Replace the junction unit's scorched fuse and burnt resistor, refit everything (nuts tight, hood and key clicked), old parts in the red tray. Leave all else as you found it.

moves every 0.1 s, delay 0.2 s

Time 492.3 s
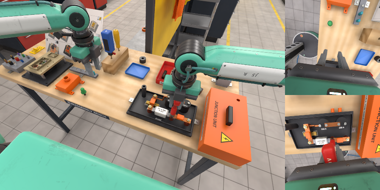C550 R530606327500600500592500460021e617548296 L450594362501600500539500592034e367534319

R500499499500559501500e499496500
R500499499500559500500
R500499499500559500500
R500499499500559500500
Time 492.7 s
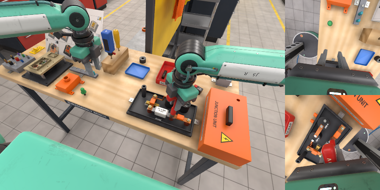C550 R529606327500600500530500405021e617547296 L450594362501600500539500592034e367534319

R501499499500559501500
R501499499500558501500e501496499
R501499499500558500500
R501499499500556500500
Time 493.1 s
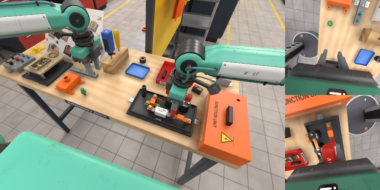C550 R530606327499600500439500421021e617546295 L450594362501600500539500592034e367534319

R501499499500545500500
R501499499500533500500
R501499499500527500500
R501498499500525500500
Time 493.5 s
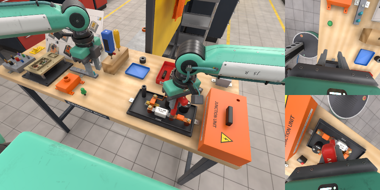C550 R530606328500600500405500470021e617545295 L450595362501600500539500592034e367534319

R501498499500525500500e499496500
R501498499500525500500
R501498499500526500500
R501498498500526500500
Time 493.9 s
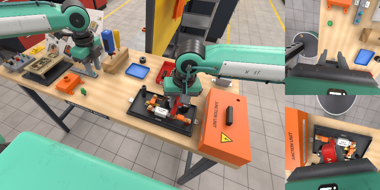C550 R530606328500600500400500506021e617544295 L450594362501600500539500592034e367534319

R501498498500526500500
R501498498500525500500
R501498499500520500500
R501498499500514500500
